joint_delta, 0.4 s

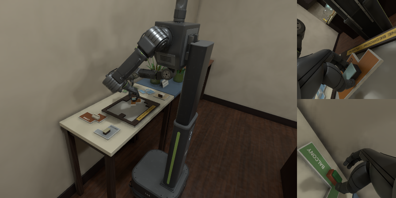R joints 8 -4 -1 74 -31 -42 8, 543 -228 59, 9 -37 -92, 100 2 9, 44, tips 13 11 105, 20 68 106, 5 67 105, -9 34 55, -18 33 50. L joints 33 30 -73 89 87 -69 -104, 307 32 90, 1 -20 -98, 81 57 -11, 19, tips 12 -22 104, 20 -53 106, 5 -53 105, -8 -36 47, -18 -35 43. Torso joints 922. Base. Camera -329 949 712, 43 -77 -48, -85 -52 8

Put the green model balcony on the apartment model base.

R500500500500500500500501t500500500i500500500r500500500l500500501 L602463317530519497311485t502481494i498510497m500509497r500500500l500500500 B500500500
